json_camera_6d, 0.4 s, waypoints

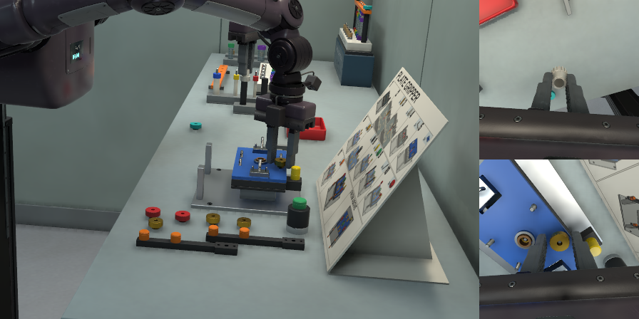R 81 0 1413, -6 95 31, 81 23 -53, 33. L 14 -220 1749, -7 95 31, -48 25 -84, 17. Base. Camera 525, 6 -95 -32
{"right": {"position": [0.081, 0.000, 1.413], "rotation": [0.580, -0.220, 0.785, 0.812, 0.233, -0.535], "gripper": 0.033}, "left": {"position": [0.014, -0.220, 1.749], "rotation": [0.876, 0.205, -0.437, -0.478, 0.246, -0.843], "gripper": 0.017}, "base": [0.000, 0.000, 0.000]}

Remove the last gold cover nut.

{"right": {"position": [0.081, 0.000, 1.414], "rotation": [0.996, 0.043, 0.080, 0.062, 0.318, -0.946], "gripper": 0.033}, "left": {"position": [0.014, -0.220, 1.749], "rotation": [0.876, 0.205, -0.436, -0.478, 0.247, -0.843], "gripper": 0.000}, "base": [0.000, 0.000, 0.000]}
